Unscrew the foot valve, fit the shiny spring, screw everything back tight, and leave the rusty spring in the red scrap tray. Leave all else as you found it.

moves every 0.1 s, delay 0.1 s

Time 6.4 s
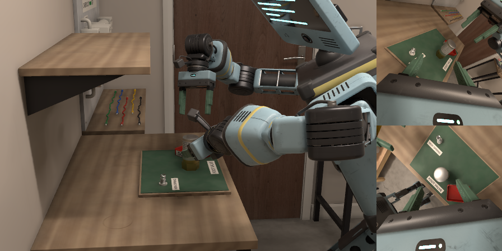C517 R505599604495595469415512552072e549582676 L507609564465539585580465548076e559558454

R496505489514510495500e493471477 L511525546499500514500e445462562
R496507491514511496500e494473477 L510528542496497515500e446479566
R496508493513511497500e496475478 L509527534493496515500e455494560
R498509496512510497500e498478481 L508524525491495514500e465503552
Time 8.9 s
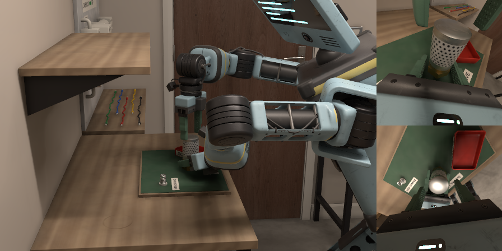C517 R503616599500600500551500586072e546569663 L501635601446538575581500558049e523571496

R500513499 L500500499500500500490
R499504499 L500500499500500500490
R500503500 L500500499500500500490
hold
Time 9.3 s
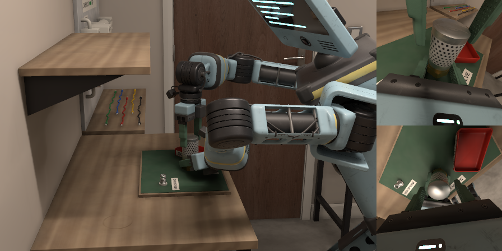C517 R503619599500600500551500586072e545571663 L501635601446538575581500558049e523572495

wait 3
R500500499500500500460
R500500499500500500460
R500500499500500500460
R500500499500500500460
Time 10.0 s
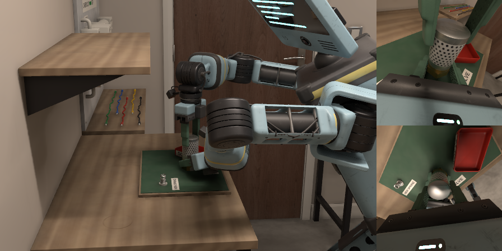C517 R503619599500600500551500586049e545572663 L501635601446538575581500558049e523572495

R500500500500500500490
R500500500500500500490
R500500500500500500490
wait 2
R500500500500477500500
R500500500500454501500
R500500500500444501500
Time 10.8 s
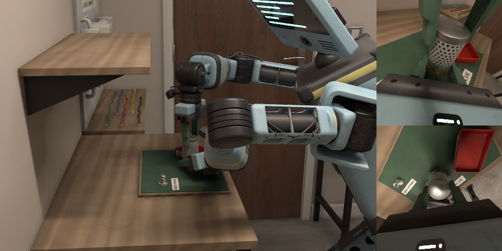C517 R502619599500600500532500595049e545572663 L501635601445538575581500559049e523572496

R500500500500443500500
R500500500500443500500
R500500500500444501500
R500500500499444501500
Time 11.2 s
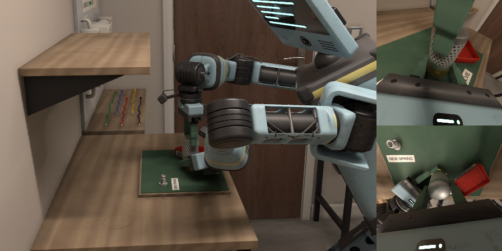C517 R502619599500600500451500587049e545573663 L501635601446538575581500558049e523572495

R500500499499443500500
R500500499500443500500
R500500499499444500500
R500500499499444500500
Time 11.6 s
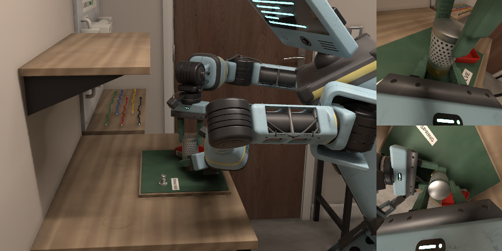C517 R502619599500600501405500532049e545574662 L501635601446538575581500558049e523572495

R500500500499444500500
R501500499499443500500
R501500500499444500500
R501500499499444500500
